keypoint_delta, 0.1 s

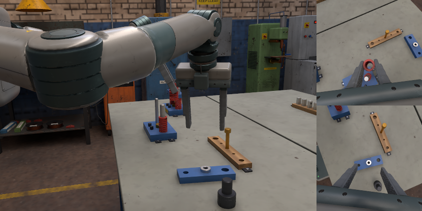R 119 227 707, 8 96 25, 95 0 -30, 78. L 56 191 1037, 46 89 -5, -10 -1 -99, 34. Base. Camera 398, -1 24 97, 100 3 0

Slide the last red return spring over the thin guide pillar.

R510514510477503461486502522 L471487555503500517497499498 B500500500
